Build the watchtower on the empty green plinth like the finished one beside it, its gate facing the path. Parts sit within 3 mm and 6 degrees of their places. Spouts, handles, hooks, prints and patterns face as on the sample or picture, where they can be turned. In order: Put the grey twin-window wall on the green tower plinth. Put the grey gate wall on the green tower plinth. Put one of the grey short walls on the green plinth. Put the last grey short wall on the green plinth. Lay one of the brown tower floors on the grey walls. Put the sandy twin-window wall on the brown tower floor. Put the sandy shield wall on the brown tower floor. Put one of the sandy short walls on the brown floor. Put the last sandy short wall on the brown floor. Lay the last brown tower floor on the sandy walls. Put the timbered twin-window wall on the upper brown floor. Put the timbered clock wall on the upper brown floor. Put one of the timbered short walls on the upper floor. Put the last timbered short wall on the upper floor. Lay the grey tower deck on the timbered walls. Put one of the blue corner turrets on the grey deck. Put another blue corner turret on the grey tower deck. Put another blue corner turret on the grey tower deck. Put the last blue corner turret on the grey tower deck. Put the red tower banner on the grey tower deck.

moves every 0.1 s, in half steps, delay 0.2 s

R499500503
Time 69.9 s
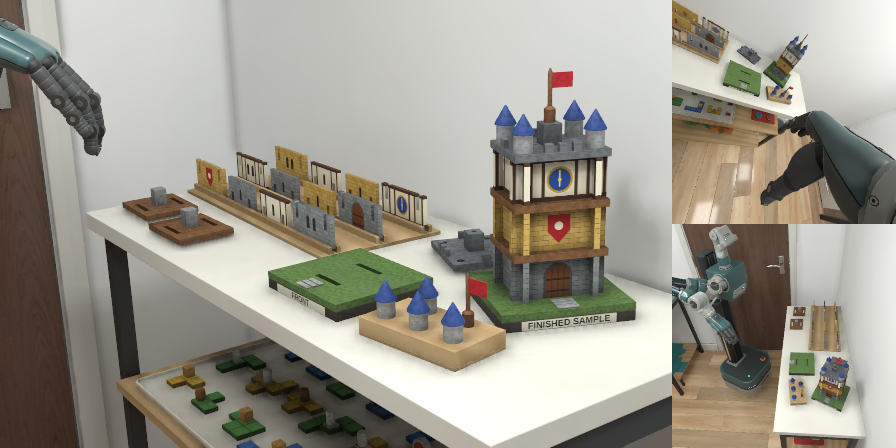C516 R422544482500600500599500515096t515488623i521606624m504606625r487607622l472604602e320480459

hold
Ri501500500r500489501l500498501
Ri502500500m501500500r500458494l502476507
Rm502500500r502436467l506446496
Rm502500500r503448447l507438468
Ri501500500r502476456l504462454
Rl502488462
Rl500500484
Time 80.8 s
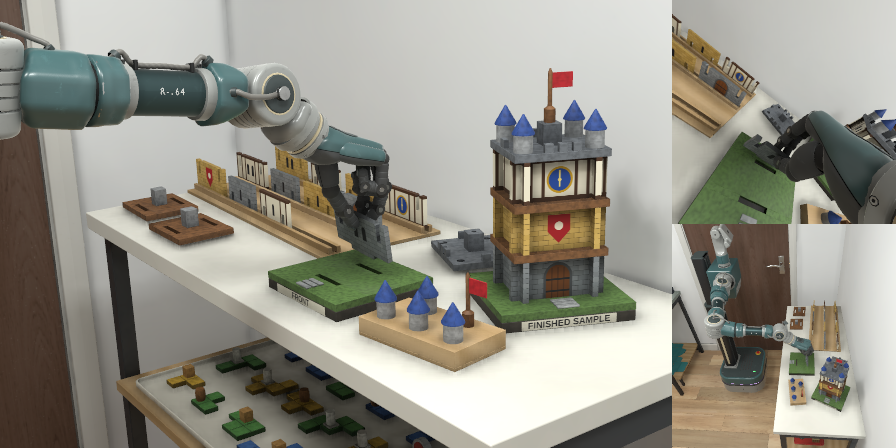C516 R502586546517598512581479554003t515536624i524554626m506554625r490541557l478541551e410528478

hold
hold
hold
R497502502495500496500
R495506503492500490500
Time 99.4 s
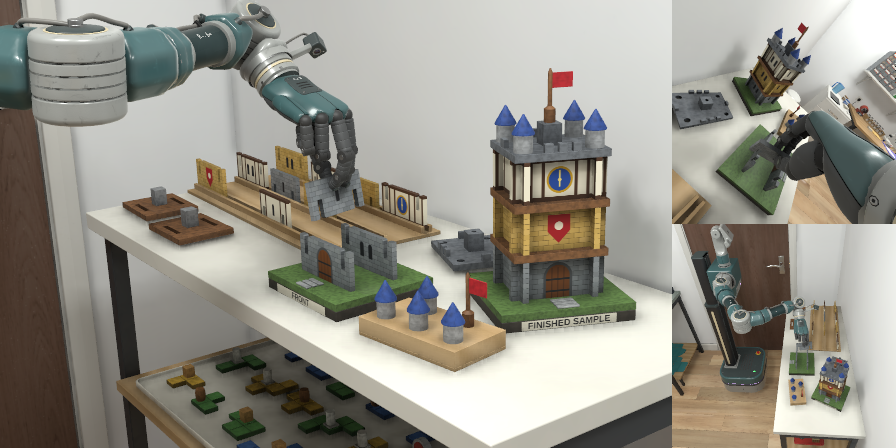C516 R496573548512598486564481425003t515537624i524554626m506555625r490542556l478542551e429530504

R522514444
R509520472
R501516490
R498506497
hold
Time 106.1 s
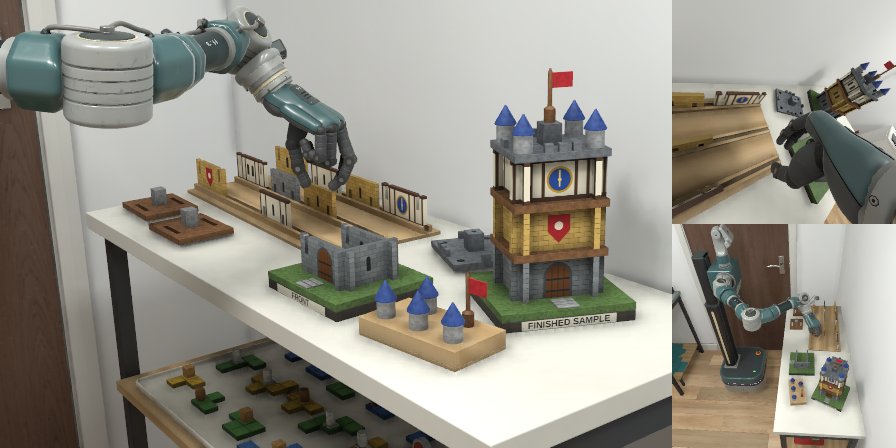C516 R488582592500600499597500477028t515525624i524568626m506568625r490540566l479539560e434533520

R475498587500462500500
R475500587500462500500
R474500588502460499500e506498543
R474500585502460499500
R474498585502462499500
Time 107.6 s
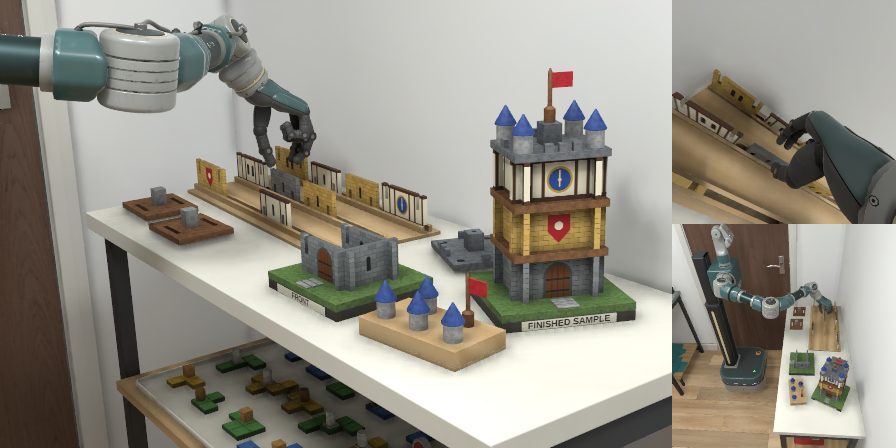C516 R473587648500600500586500551028t515525624i524568626m506568625r490540566l479539560e435537554

R497502502t500502500i500496500m500498500
R497510499t500504500i500494500m500495500
R499520498502500499500i500494500
R499526498t500504500i500494499m500495500
R497528499t500503500i500494499m500495500
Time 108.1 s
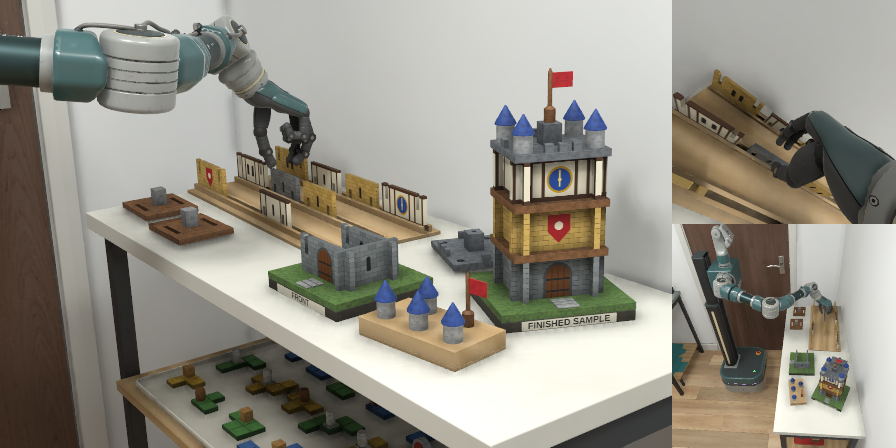C516 R473588649500600500586500551022t515528624i524564626m506565625r490540566l479539560e435538554

R497524499t500503500i500495500m500495500
R498516501t500503500i500496500m500495500
R498508501t500504500i500496500m500495500
Ri500495500m500495500
Rt500504500i500496500m500495500
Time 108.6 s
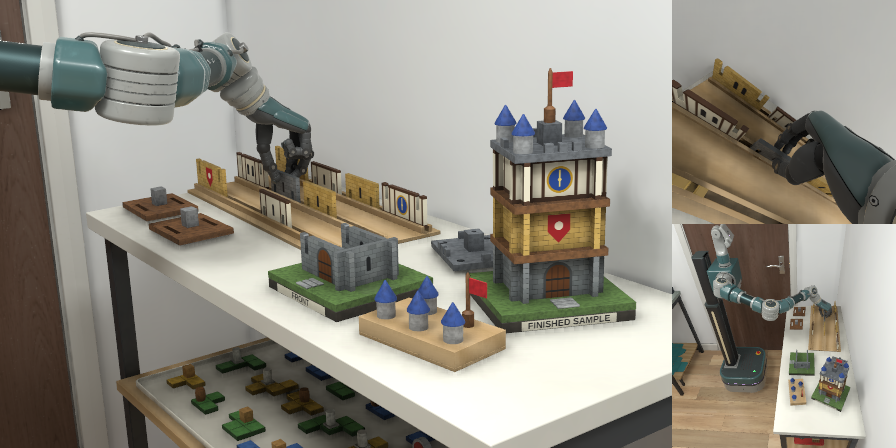C516 R474594648500600501586499551010t515532624i524556625m506558625r490540566l479539560e434541554

R496498500t500502500i500499500m500495500
Rt500504499i499499499m500499499
Rt501508497i499497498m500498498r500500498l500500498
Rt501511496i499495498m500497497r500500497l501500497
hold
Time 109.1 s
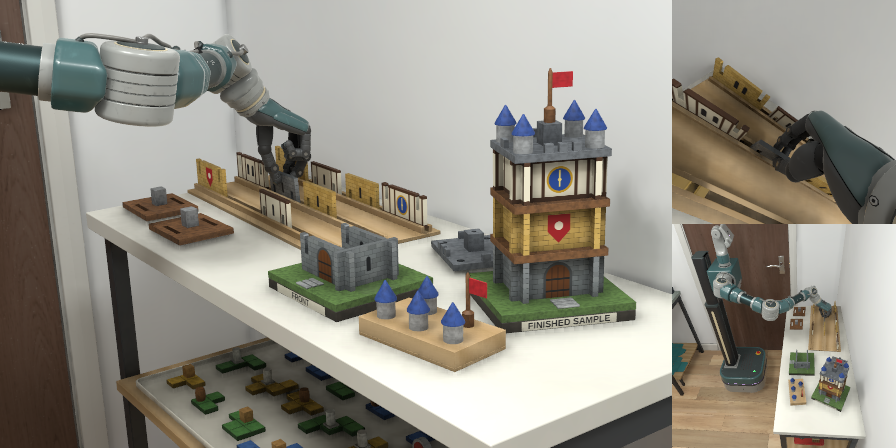C516 R473595648500600501586499551004t515534624i524554625m506554626r490540566l479539560e434541554

R497498499i499494498m499495497r500500497l501501497
Rm499495498r500500497
Rl500500498
Rr500500497l500500498
hold
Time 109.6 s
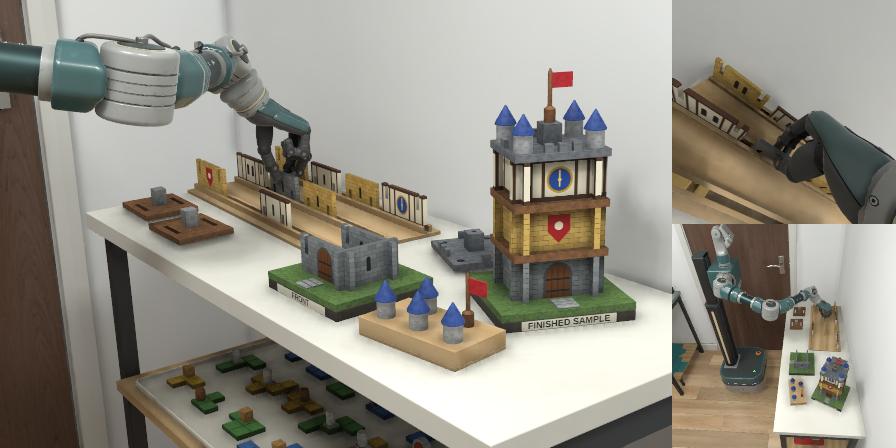C516 R473595648500600501586499551003t516536624i524553625m506553625r490540561l479540555e434541554

Rr500501497l500501498
R497490499
R497476499
R498456492r500501499l500501498
R495440480500502500500
R494434457499508498500e510468465
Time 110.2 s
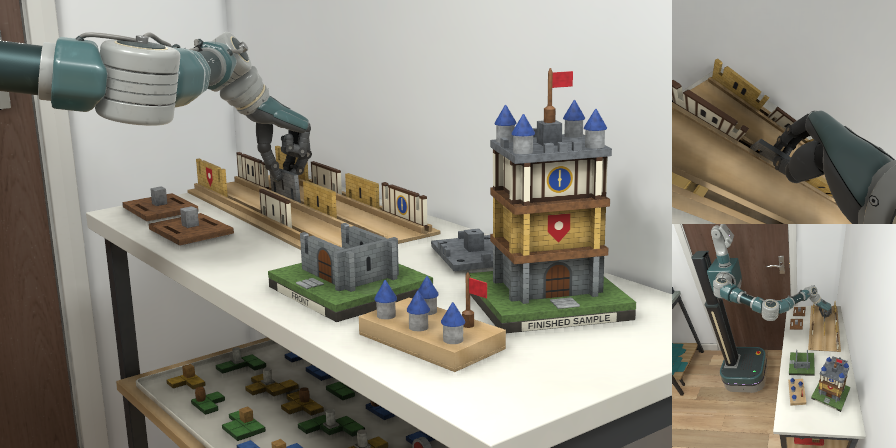C516 R473592648500600501586499551003t516535624i524553625m506553625r490541557l478541553e434539553

R490444432501518497500r499501499e510470444
R488462417501528497500
R487480416501534497500
R489490423500536496500
R490494425500538496500
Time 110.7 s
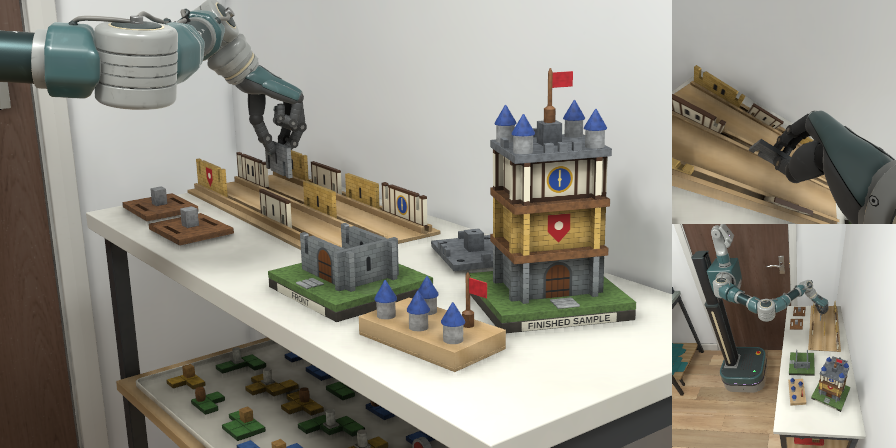C516 R472579633502600501593497538003t515535624i524553625m506554625r490542556l478542551e436533539

R493494426500538496500
R495494425500538496500
R498494426500538496500e496498463
R499494425500538496500e496492463
R502494426499538494500
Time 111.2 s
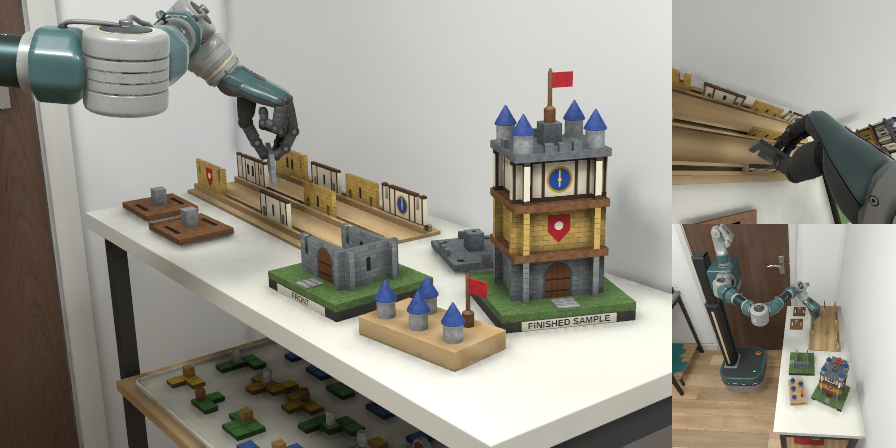C516 R471577614507600501600493505003t515535624i524553625m506554625r490542556l478542551e436533528

R505494426497538495500
R508494429498538497500
R513494429498538497500
R515494428497538495500
R517494428497538495500
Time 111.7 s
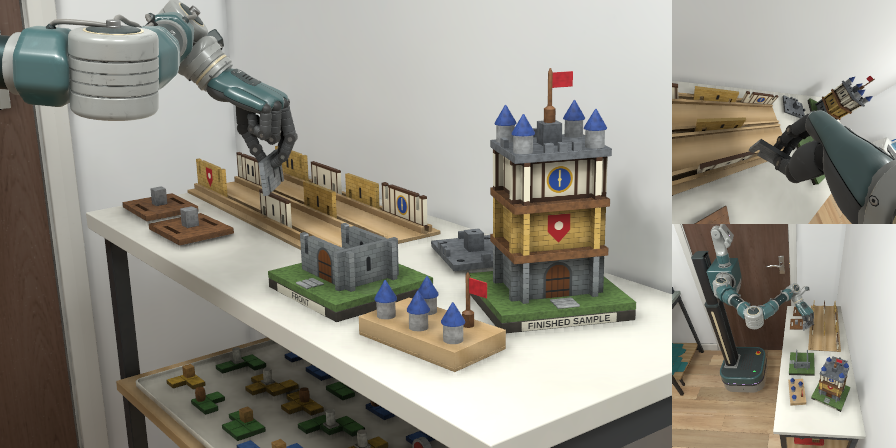C516 R473576594511599498595489472003t515535624i524553625m506554625r490542556l478542551e434533519

R521494431495538496500e495494478
R525494434495538496500e496494484
R529492433495538496500e496494484
R532494434496538497500e497500490
R534492433496538497500e497500490
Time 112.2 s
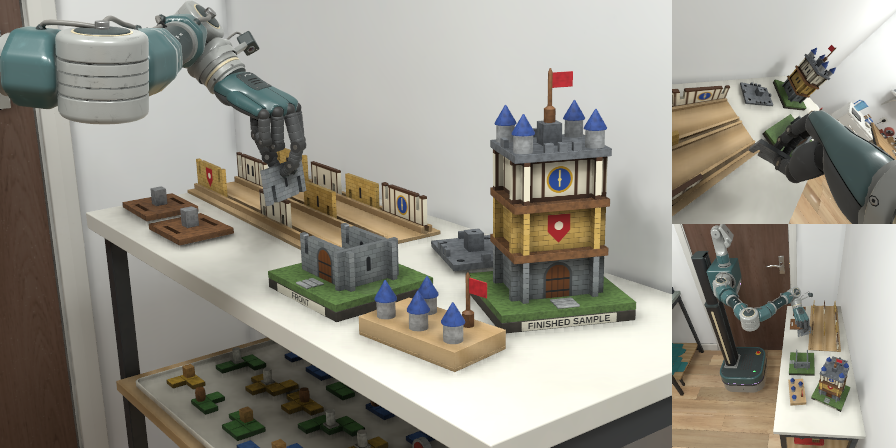C516 R479575576513599491580484442003t515535624i524553625m506554625r490542556l478542551e433532514

R533492431495538496500e498496492
R534494430495532496500e495490482
R536500429496524497500e494494481
R529508441499514498500e492498477
R518518462499506498500
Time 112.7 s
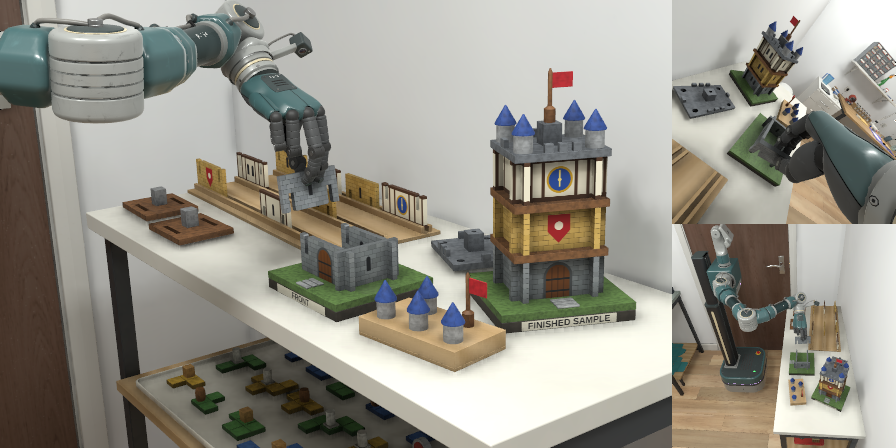C516 R488574558512598484558480421003t515535624i524553625m506554625r490542556l478542551e432531511

R506518485
R500510496
hold
hold
R497498502
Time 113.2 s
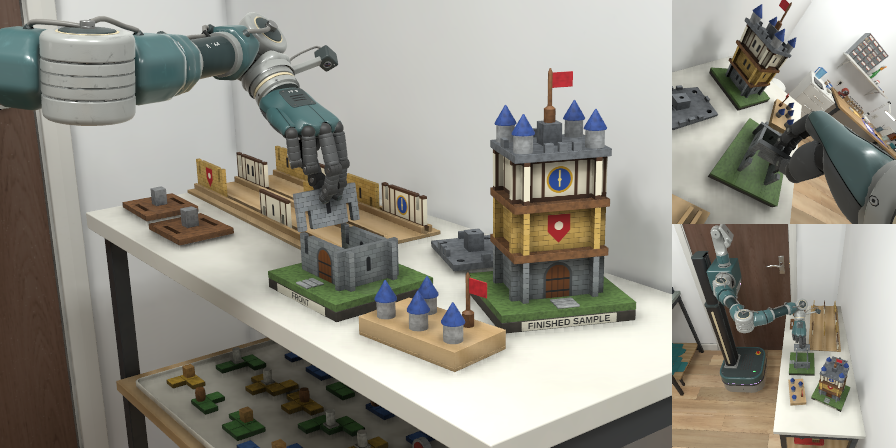C516 R492577551511598483554479418003t515535624i524553625m506554625r490542556l478542551e431531508

hold
hold
R497498502
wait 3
R498500501499502498500
R498504501497502495500
R498508501499502494500
R498510501
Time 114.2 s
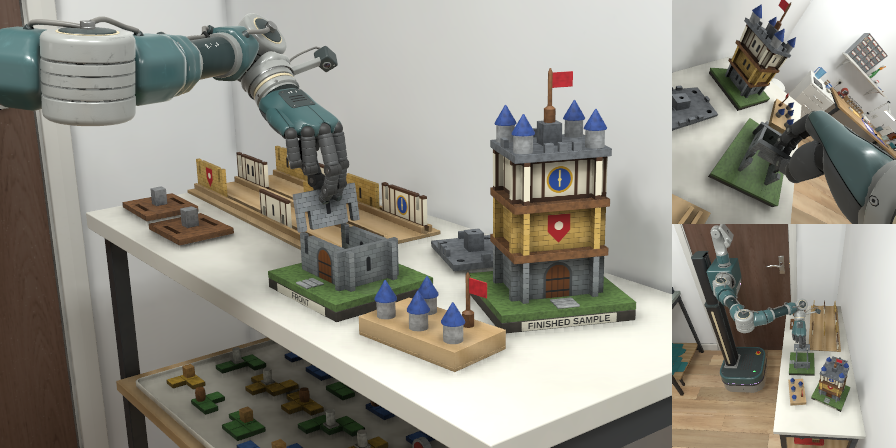C516 R492578551513598482553478418003t515535624i524553625m506554625r490542556l478542551e431532509

R497510499
R497510499
R498510501
R498510501
R497510502
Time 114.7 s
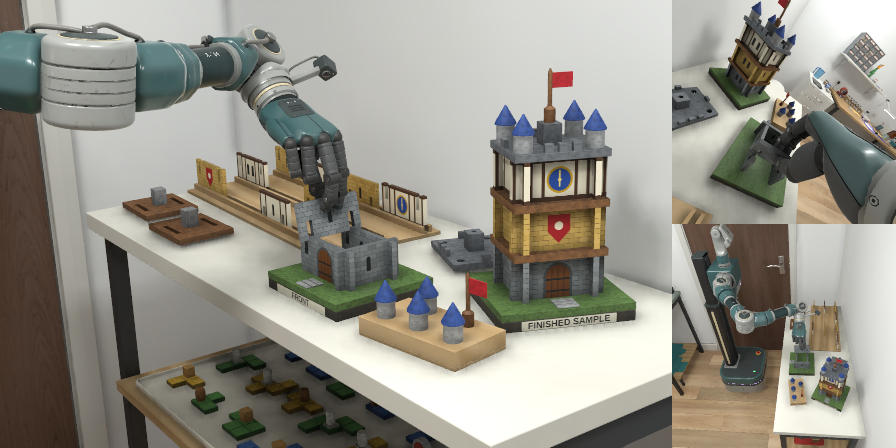C516 R492581551514597482552477418003t515535624i524553625m506554625r490542556l478542551e431533509

R496510500i498494498m500496498r500501500
R497510502
R497510502
R497510502
R496510500
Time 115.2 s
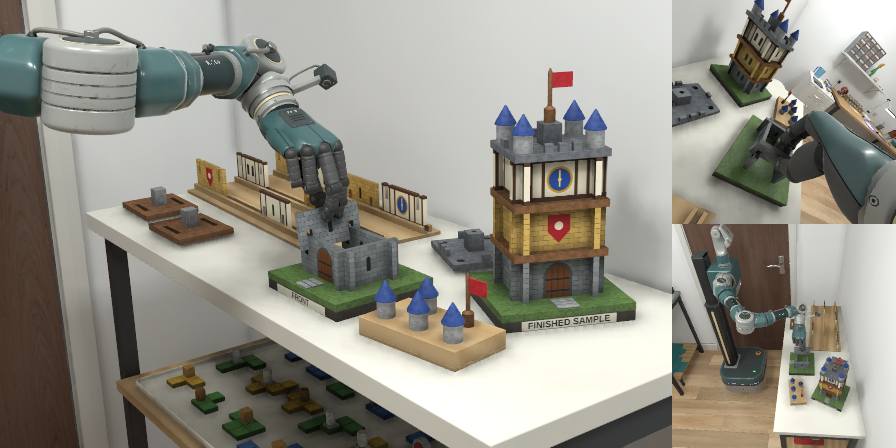C516 R492584551514597482552477418003t515535624i524553625m506554625r490543556l478542551e431534509

R497506502501500502500
R498502501504500503500
R498502501510500506500
R499504498517500509500
R502506495518500513500
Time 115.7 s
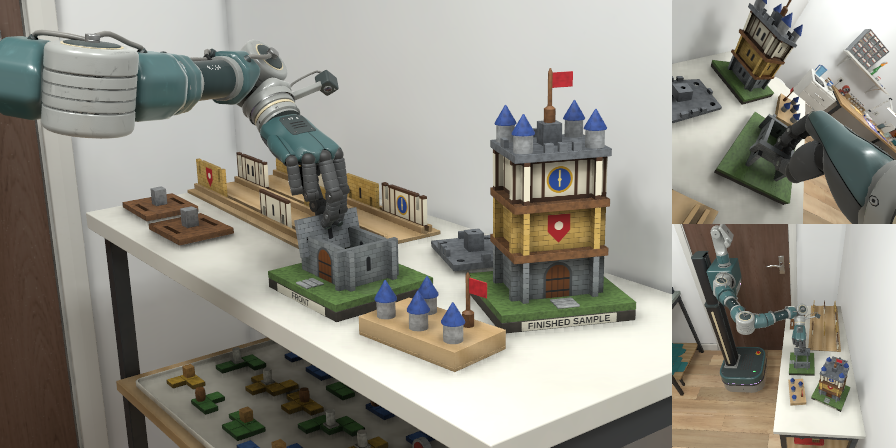C516 R492586551512598485553481417003t515536624i524553625m506554625r490543556l478542551e430535508

R502508492519500514500
R502508495516500512500
R499508498
R497510499503500501500
R496510500
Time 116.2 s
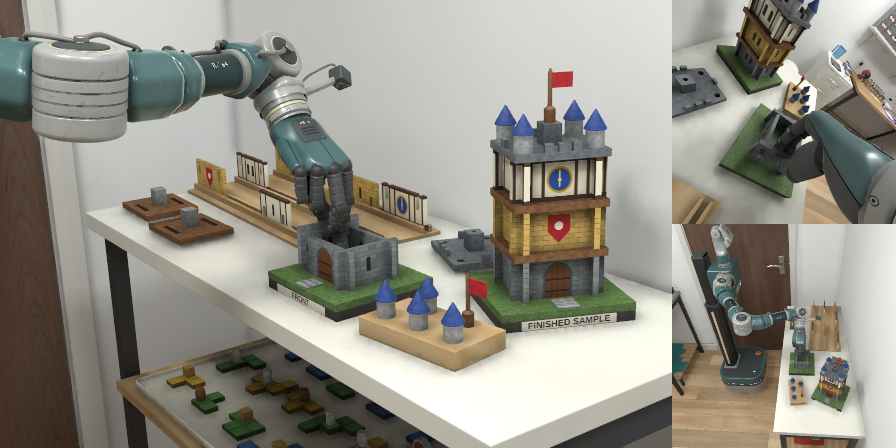C516 R493588550502600499554498416003t515536624i524553625m506554625r490543556l478542551e429535505

R496510500
R498510501
R498508501
hold
hold
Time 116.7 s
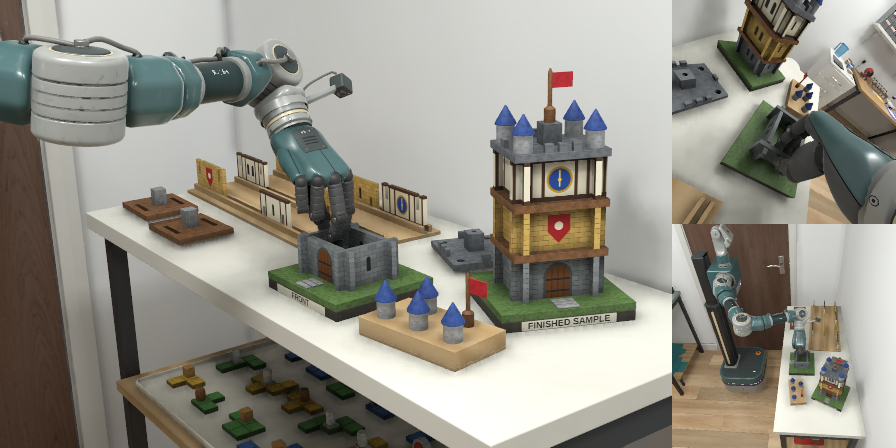C516 R493591550502600499554498416003t515536624i524553625m506554625r490543556l478542551e429536505

Rt501505499i499497499m500498499
Rt499500500i500499500m500499500
Rt500499500i500501500m500501500
Rt500498500i500502500m500502500
Rt500498500i500502500m500503500
R497494502t500497500i500503500m500503500
R497478502t500492500i500512500m500511500r500498503l500499503
R497462502t500486500i499513500m500515500r500497504
R490456508t500489500i500514500m500513500r500498506l501498506e502482499
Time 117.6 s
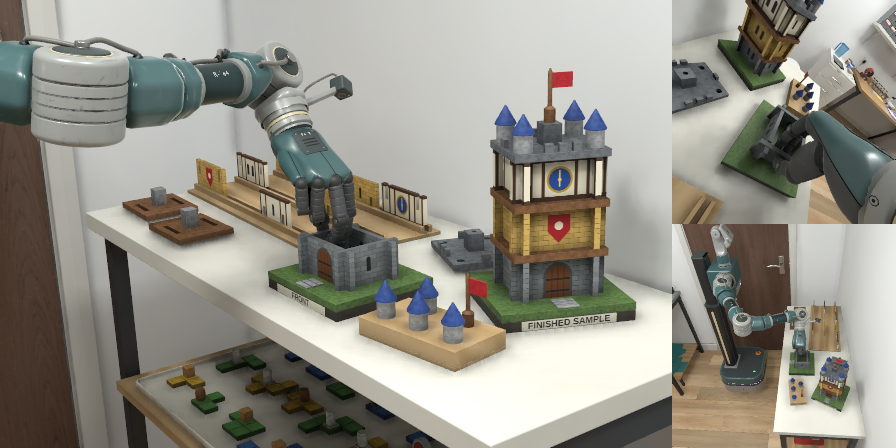C516 R492591551502600499554498416010t515532624i524557626m506557625r490543556l478542551e429536505

R482460517500498500500t500495500r500500504l500499503e503480501
R466474537500488500500m500503500r500500503l500500503
R453488551500478500500r500500502l500500502
R451498555500468500500r500500502
R454502549500464500500r500500502
